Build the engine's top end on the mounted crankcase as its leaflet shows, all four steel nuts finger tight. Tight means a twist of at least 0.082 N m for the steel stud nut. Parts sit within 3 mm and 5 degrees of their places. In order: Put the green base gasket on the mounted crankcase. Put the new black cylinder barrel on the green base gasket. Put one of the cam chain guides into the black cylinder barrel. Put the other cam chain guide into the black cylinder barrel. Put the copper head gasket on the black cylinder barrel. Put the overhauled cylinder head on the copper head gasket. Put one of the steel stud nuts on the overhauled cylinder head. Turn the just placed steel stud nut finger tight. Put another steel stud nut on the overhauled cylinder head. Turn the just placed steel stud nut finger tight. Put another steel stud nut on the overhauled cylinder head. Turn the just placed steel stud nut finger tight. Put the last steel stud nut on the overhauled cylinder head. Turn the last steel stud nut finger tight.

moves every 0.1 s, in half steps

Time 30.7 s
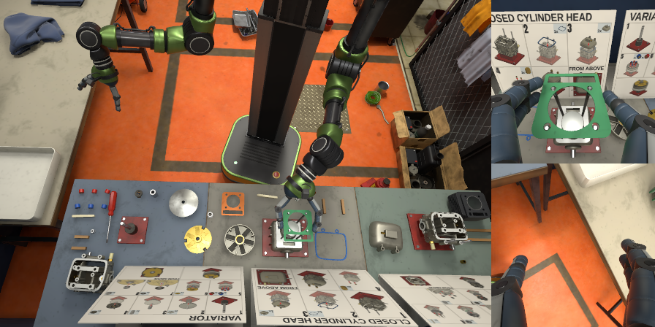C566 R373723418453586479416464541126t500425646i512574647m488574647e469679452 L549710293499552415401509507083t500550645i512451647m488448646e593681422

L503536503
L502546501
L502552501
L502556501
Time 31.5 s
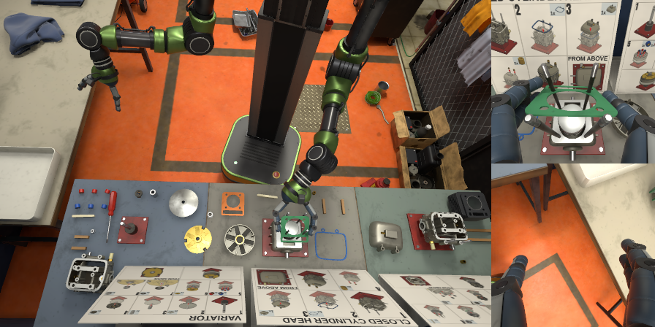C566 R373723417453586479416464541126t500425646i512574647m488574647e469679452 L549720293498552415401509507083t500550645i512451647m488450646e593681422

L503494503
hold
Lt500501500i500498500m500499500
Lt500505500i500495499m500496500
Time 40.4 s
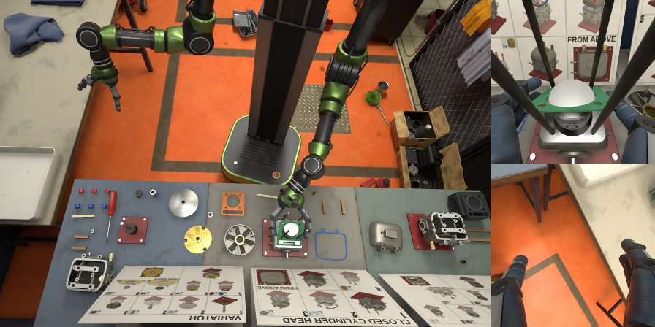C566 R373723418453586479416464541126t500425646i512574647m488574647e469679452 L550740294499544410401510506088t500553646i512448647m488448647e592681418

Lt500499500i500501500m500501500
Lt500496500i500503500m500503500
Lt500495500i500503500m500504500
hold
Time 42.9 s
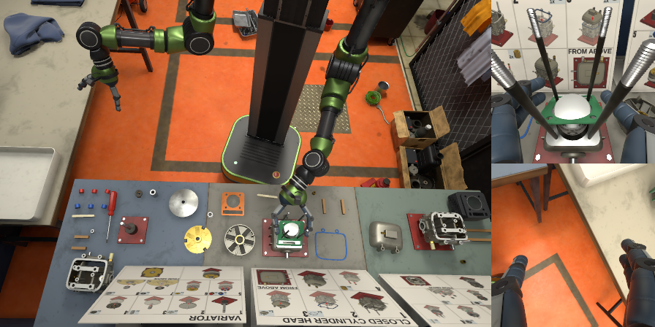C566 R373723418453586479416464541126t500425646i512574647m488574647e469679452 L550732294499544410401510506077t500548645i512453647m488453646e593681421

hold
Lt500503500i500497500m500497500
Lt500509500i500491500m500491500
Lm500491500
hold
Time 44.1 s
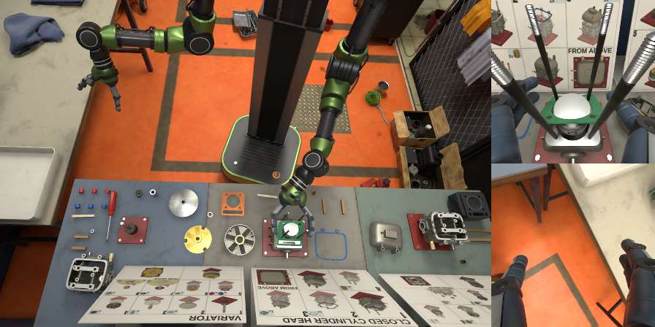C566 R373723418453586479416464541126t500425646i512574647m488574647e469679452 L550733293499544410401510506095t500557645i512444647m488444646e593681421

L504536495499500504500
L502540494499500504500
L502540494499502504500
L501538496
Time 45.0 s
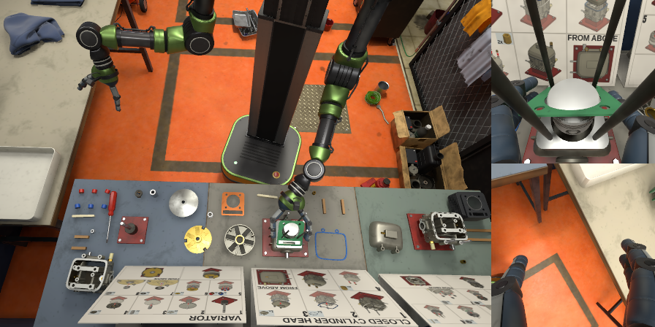C566 R373723418453586479416464541126t500425646i512574647m488574647e469679452 L550743292497543410400506506095t500557645i512444647m488444646e592681416

Lt500493501i500502501m500505501
hold
hold
Lt500497500i500502501m500504500
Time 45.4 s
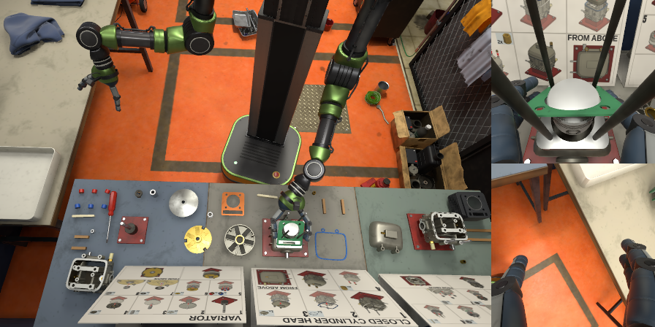C566 R374723418453586479416464541126t500425646i512574647m488574647e469679452 L550743292497543410400506506085t500550646i512444647m488450647e592681416

Lt500498499
Lm500503500
Lt500498499i500502501m500503500
Lt500498500
hold
Lt500498500i500502501
Lt500497500m500501499
hold
Lt500497500i500502501
hold
L500496500i500502501
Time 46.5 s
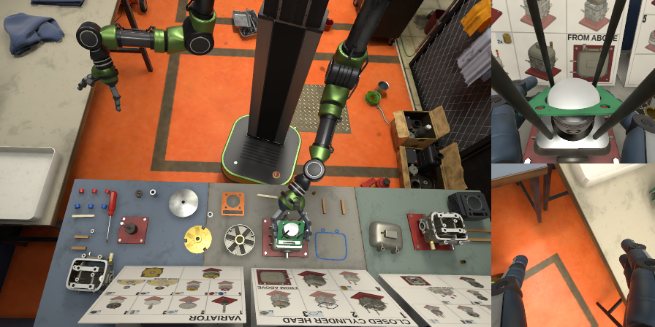C566 R373723418453586479416464541126t500425646i512574647m488574647e469679452 L550743292497544410400506507080t500546645i512443648m488454646e592681416

L500494500t500500501i500501501
L498490499
L498486499
L498484499
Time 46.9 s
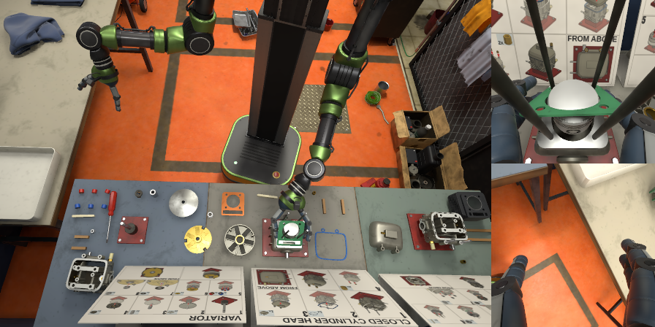C566 R374723417453586479416464541126t500425646i512574647m488574647e469679452 L550742292497544410400506507081t500546646i512442648m488454646e592681416

L498482499498500499500t500502499i500498500m500501501
L498480499500500497500
L498480499i500498500m500502501
L500480497500500497500t500501499i500499500
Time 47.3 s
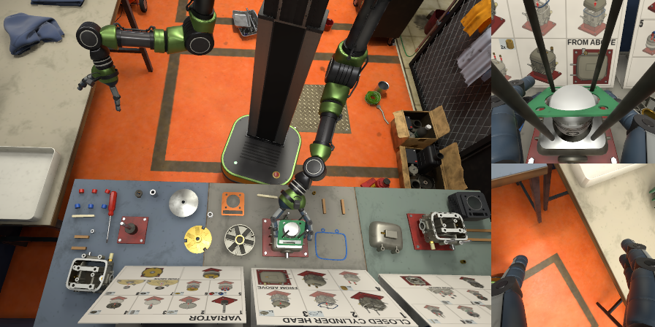C566 R373723418453586479416464541126t500425646i512574647m488574647e469679452 L550739292497544410401508507085t500548645i512439648m488454647e592681417

L501482498t500500499
L501486498t500498500m500502500
hold
hold
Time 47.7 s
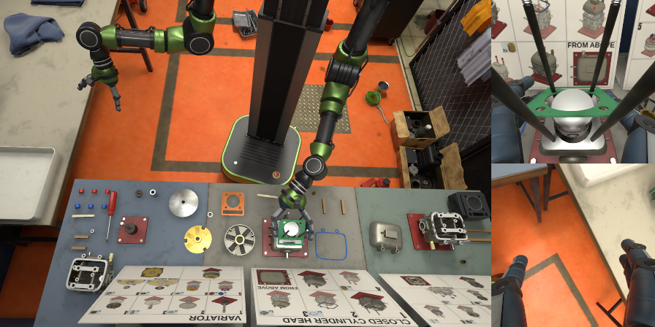C566 R373723418453586479416464541126t500425646i512574647m488574647e469679452 L550737292498544410401509507085t500549645i512438648m488454647e592681418

hold
hold
L501492498
L501486498
L501480498
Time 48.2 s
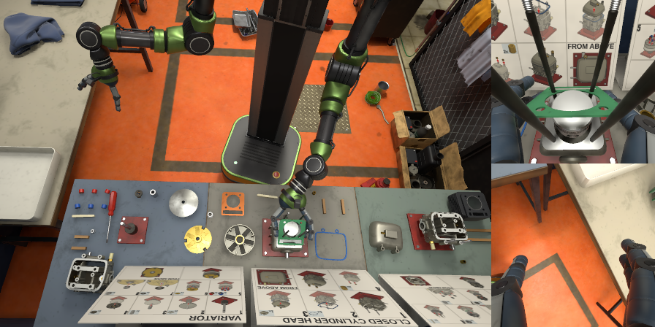C566 R373723418453586479416464541126t500425646i512574647m488574647e469679452 L550736292498544410401509507085t500549645i512438648m488454647e592681418

L501478498
L501478498
L501478498
L501478498
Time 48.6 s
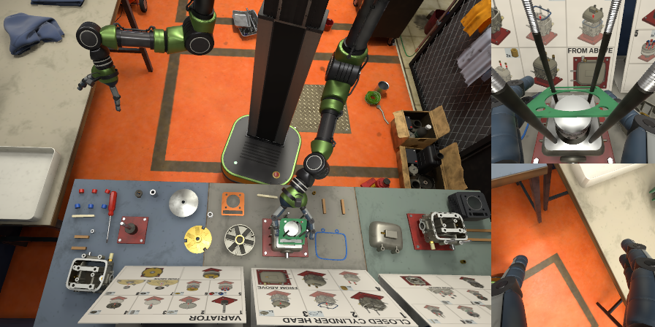C566 R373723418453586479416464541126t500425646i512574647m488574647e469679452 L550733292498544410401509507085t500549645i512438648m488454647e593681419

L501476498
L501476498
L501476498
L501478498
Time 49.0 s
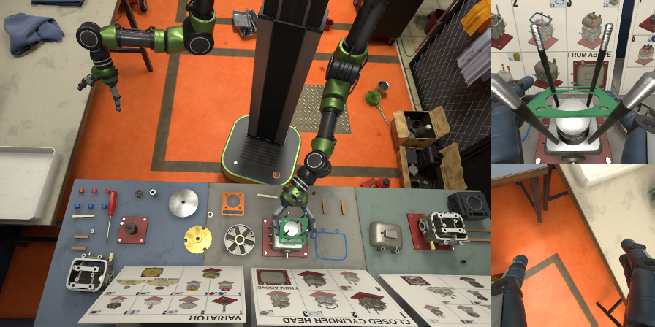C566 R373723418453586479416464541126t500425646i512574647m488574647e469679452 L550730292498544410401509507085t500548645i512438648m488454647e593681420

L501478498
L501478498
L501478498
L501478498
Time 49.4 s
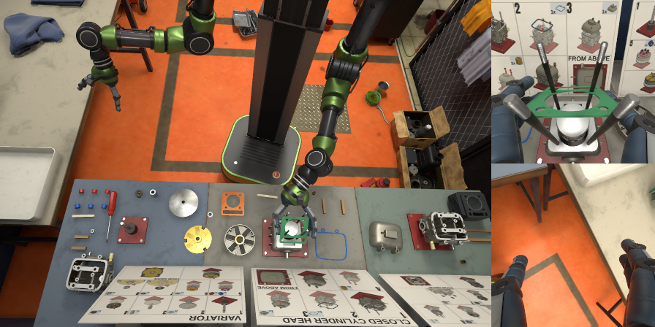C566 R373723418453586479416464541126t500425646i512574647m488574647e469679452 L550727292498544410401509507085t500548645i512438648m488454647e593681421

L501478498
L501476498
L501476498
L501478498
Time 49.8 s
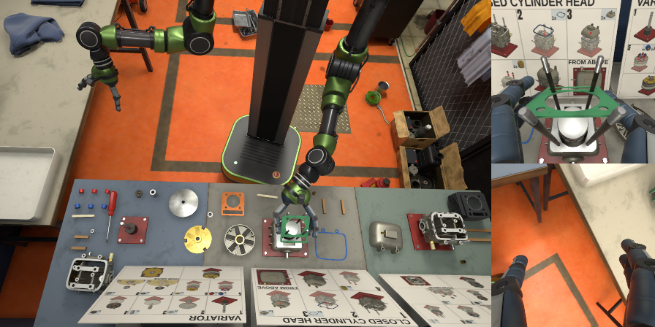C566 R373723418453586479416464541126t500425646i512574647m488574647e469679452 L550723292498544410401509507085t500548645i512438648m488454647e593681422

L501478498
L501478498
L501476498
L501476498
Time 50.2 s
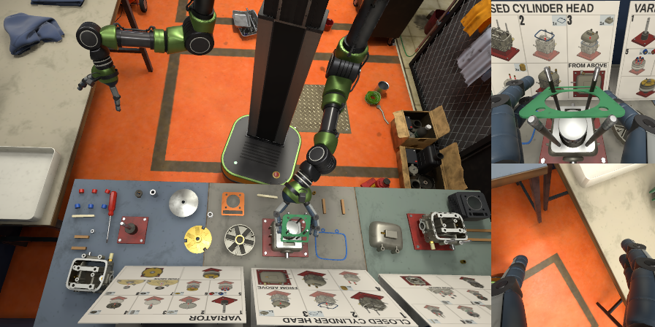C566 R373723418453586479416464541126t500425646i512574647m488574647e469679452 L550720292498544410401509507085t500548645i512438648m488454647e594681422

L501478498
L501480498
L501482498
L501486498
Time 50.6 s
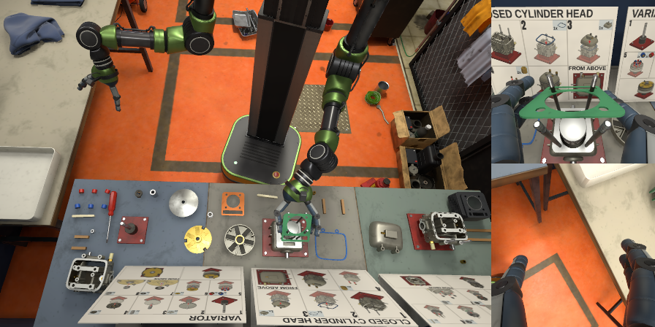C566 R373723418453586479416464541126t500425646i512574647m488574647e469679452 L550717292498544410401509507085t500548645i512438648m488454647e594681423

hold
hold
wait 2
Lt500497501m500500499
Li500495499m500499499
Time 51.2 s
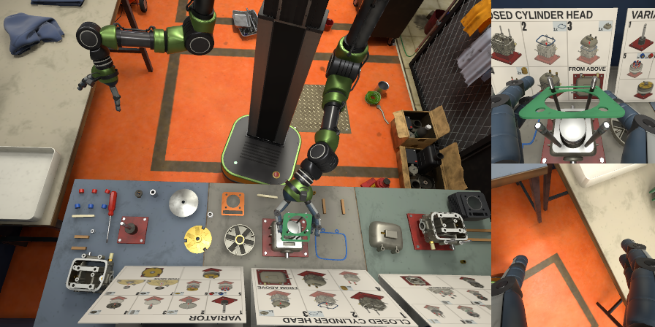C566 R373723418453586479416464541126t500425646i512574647m488574647e469679452 L550717292498544410401509507085t500548645i512438648m488454647e594681423

hold
Lt500497501i500495499
Lt500496500i500496499
Li500496499m500502501
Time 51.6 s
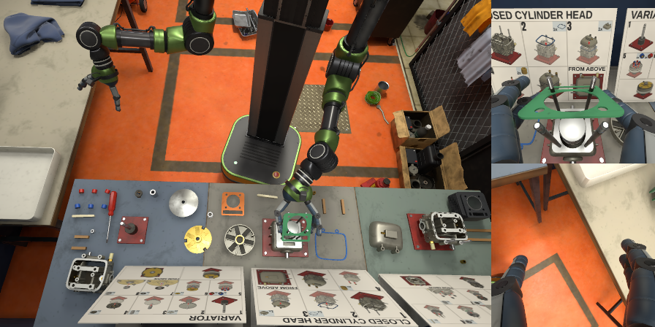C566 R373723418453586479416464541126t500425646i512574647m488574647e469679452 L549717292498544410401509507087t500547646i512432647m488453646e594681423

Lt500498500
L503498500t500501499i500499500m500501500
hold
Lt500502500i500499500
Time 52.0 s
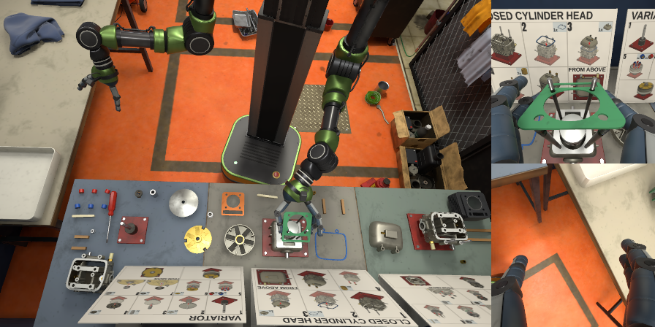C566 R373723417453586479416464541126t500425646i512574647m488574647e469679452 L550716292498544410401509507087t500546645i512430646m488454646e594681423

Lt500501500i500498500
Li500497499
Li500496499
Li500496498
L502496501
L502494501i500497499
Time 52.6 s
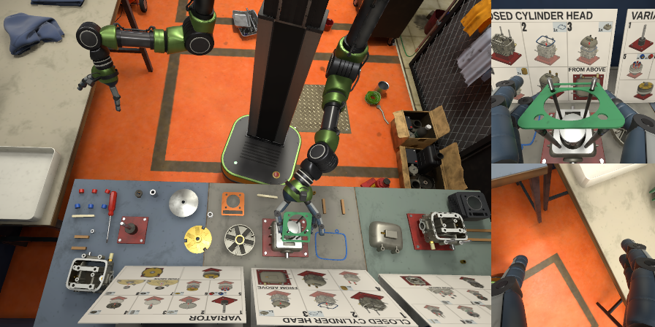C566 R373723418453586479416464541126t500425646i512574647m488574647e469679452 L550716292498544410401509507090t500547645i512425645m488454646e594681423

L502490501500500497500i500499500
L502490501i500499500
L502490501i500499500
L502490501
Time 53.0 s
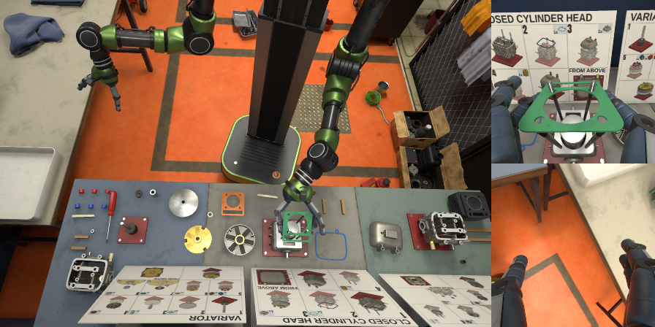C566 R373723418453586479416464541126t500425646i512574647m488574647e469679452 L549715292498544410401510507091t500547645i512423644m488454646e594681423

L502488501i500498499
L503488503500500497500i500498499
L503488503
L502490501i500499500
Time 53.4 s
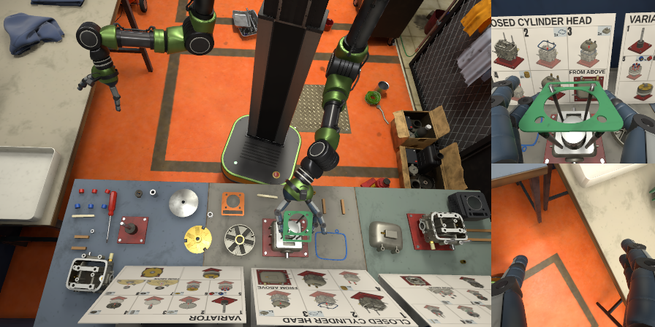C566 R373723418453586479416464541126t500425646i512574647m488574647e469679452 L549713292499544410401511507092t500547645i512421643m488454646e594681423

L502490501
L502488501500500497500i500499500
Li500499499
Li500498499
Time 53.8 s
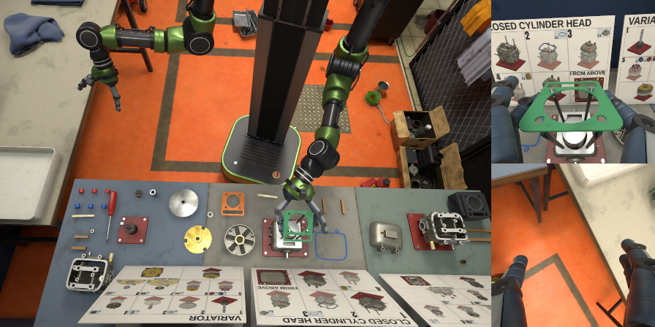C566 R373723418453586479416464541126t500425646i512574647m488574647e469679452 L549711292499544410401512507093t500547645i512420643m488454646e594681423

hold
L502498501i500499500
hold
Li500499500
hold
L502500501496500502500i500498499
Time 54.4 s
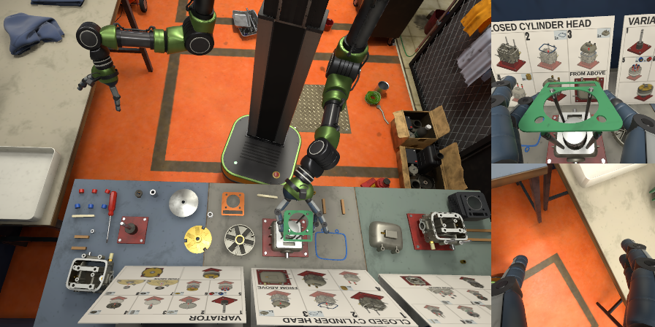C566 R373723418453586479416464541126t500425646i512574647m488574647e469679452 L549711292499544410401513507094t500547645i512417642m488454646e594681423

L503500503493500502500
L503502503487500503500
L503500503485500503500
L502502504485500503500
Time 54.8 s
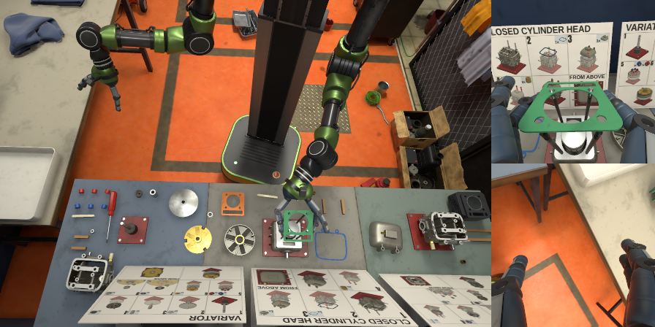C566 R373723418453586479416464541126t500425646i512574647m488574647e469679452 L549711292499537407401512506095t500547645i512416642m488454646e594681424

L502502504485500503500
L502504504484500500500
L503502503484500500500
L503502503484500500500
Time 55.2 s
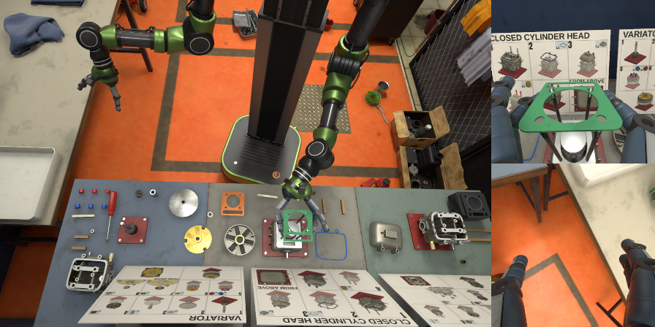C566 R373723418453586479416464541126t500425646i512574647m488574647e469679452 L549712292499529404401512505095t500547645i512416642m488454646e595681426

L502500501483500502500
L502502501484500500500
L503502503486500501500
L503500503489500501500
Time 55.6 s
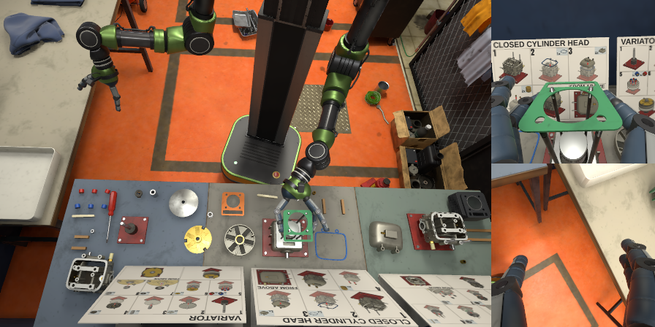C566 R373723418453586479416464541126t500425646i512574647m488574647e469679452 L549712292499520402401512504095t500547645i512416642m488454646e595681426

hold
hold
hold
hold
L502498501497502500500
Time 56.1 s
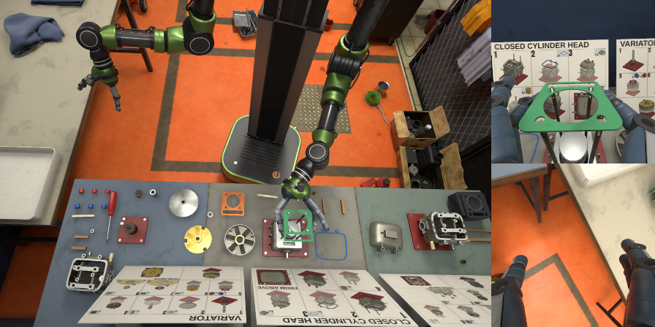C566 R373723418453586479416464541126t500425646i512574647m488574647e469679452 L549712292498518402401512504095t500547645i512416642m488454646e595681426

L502498501494502501500
L502500501492502501500
L502502501492502501500
L504504501492500501500
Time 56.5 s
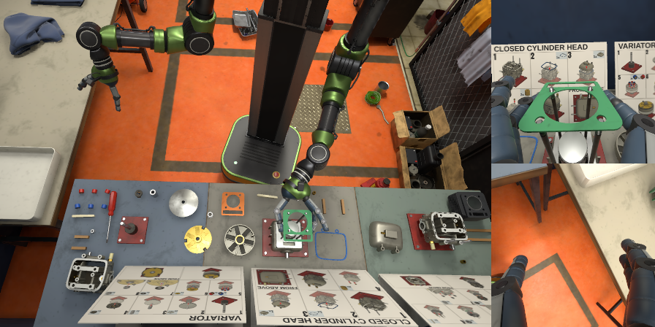C566 R373723418453586479416464541126t500425646i512574647m488574647e469679452 L549712292497514401401511504095t500547645i512416642m488454646e595681426

L504506501492500501500
L503508503
L502508501496500499500
L502508501497500500500
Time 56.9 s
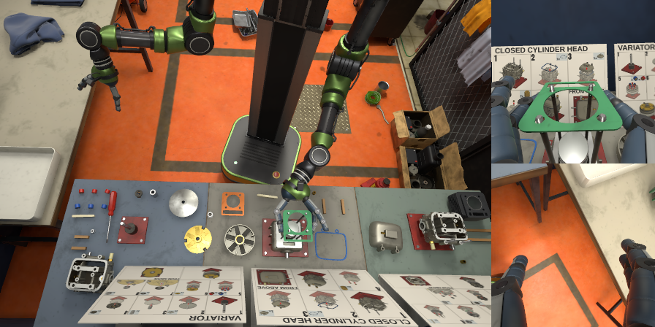C566 R373723418453586479416464541126t500425646i512574647m488574647e469679452 L549713292497511401401511504095t500547645i512416642m488454646e595681425

L502508501497500500500
hold
hold
hold
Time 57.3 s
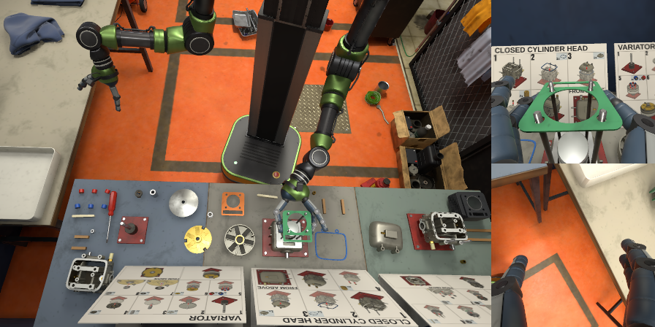C566 R373723418453586479416464541126t500425646i512574647m488574647e469679452 L549714292497509400401512504095t500547645i512416642m488454646e594681425

hold
L502512501
L502526501
L502536501
L503540503
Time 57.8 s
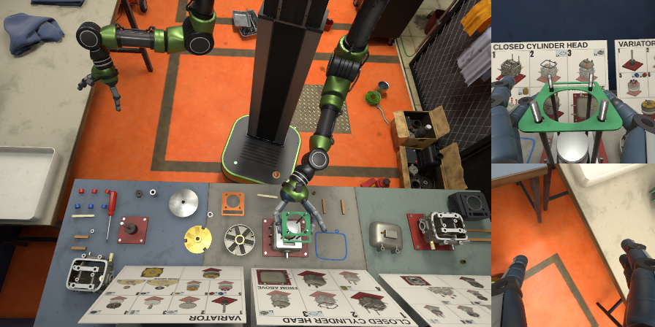C566 R373723418453586479416464541126t500425646i512574647m488574647e469679452 L549718292497509400401512504095t500547645i512416642m488454646e594681424

L503540503
L503540503
L502540501
L502542501
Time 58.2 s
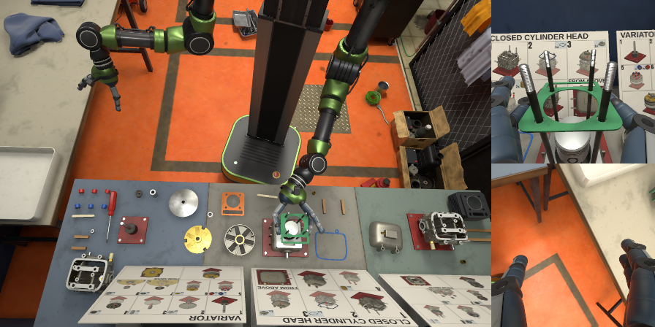C566 R373723418453586479416464541126t500425646i512574647m488574647e469679452 L549725292497509400401512504095t500547645i512416642m488454646e593681421

L502542501
L502540501
L502536501
L503534503
